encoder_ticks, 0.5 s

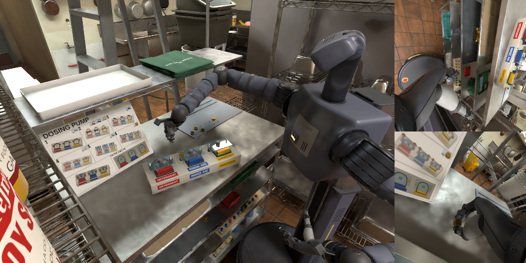R joints 98 48 -111 93 61 -91 119, 582 -363 92, 0 0 -100, 32 -95 0, 14, tips 15 31 124, 23 59 125, 6 60 125, -10 43 56, -22 42 51. L joints -53 24 28 139 91 -79 62, 193 176 51, -13 -99 -5, -51 3 86, 96, tips 15 12 123, 21 -106 124, 4 -106 125, -13 -107 122, -28 -104 102. Torso joints 724. Base. Camera 608 601 771, -14 -82 -56, -98 18 -1
3161,2598,782,3106,2746,1011,3397,14,15,31,124,23,59,125,6,60,125,-10,43,56,-22,42,51,1446,2317,2371,3627,3087,1153,2752,96,15,12,123,21,-106,124,4,-106,125,-13,-107,122,-28,-104,102,724,0,0,2048

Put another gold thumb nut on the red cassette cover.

3156,2394,820,2931,2803,982,3381,0,15,43,121,23,54,123,6,53,123,-10,42,56,-22,41,51,1447,2317,2370,3625,3086,1153,2750,96,15,12,123,21,-106,124,4,-106,125,-13,-107,122,-28,-104,102,725,0,0,2048
